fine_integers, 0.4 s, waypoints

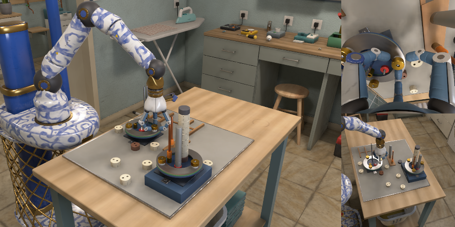R 489 176 891, 0 -1 -100, 65 -76 1, 37, tips 0 -26 132, 22 13 132, -23 14 132. Base. Camera 1228 -717 1538, -53 72 -45, 80 60 1
48884,17565,89150,29420,10792,-91,3663,0,-2638,13227,2219,1276,13246,-2303,1401,13238,0,0,0

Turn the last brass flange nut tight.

48901,17101,89138,29431,10760,-121,3620,0,-2554,13237,2238,1295,13259,-2303,1301,13238,-6,10,3
